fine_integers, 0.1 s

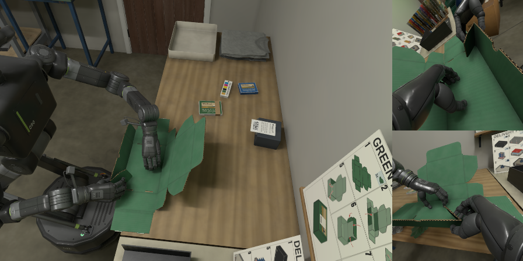R 382 -123 847, 22 75 -62, 98 -16 14, 24, tips 15 26 125, 21 66 126, 4 64 126, -12 65 122, -27 68 109. L 482 0 817, 1 -1 -100, -18 98 -1, 56, tips 15 -11 124, 21 -82 126, 3 -82 125, -12 -83 122, -27 -85 109. Base. Camera 700 -602 1822, -2 62 -78, 100 9 4
38233,-12301,84703,-18339,-16628,-10214,2382,1484,2593,12482,2090,6556,12602,403,6394,12561,-1248,6540,12207,-2736,6756,10922,48180,-23,81718,-2755,31216,-204,5576,1465,-1130,12374,2123,-8182,12578,339,-8230,12521,-1233,-8339,12194,-2732,-8502,10939,0,0,0

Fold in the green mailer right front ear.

37919,-11739,84705,-18316,-16628,-10203,2470,1492,2378,12479,2093,6801,12597,402,5930,12564,-1249,5946,12111,-2733,6327,10927,48039,132,80600,-2753,31279,-7,4100,1475,-1675,12391,2140,-8152,12625,324,-8257,12528,-1236,-8321,12193,-2737,-8517,10942,-11,-1,-2
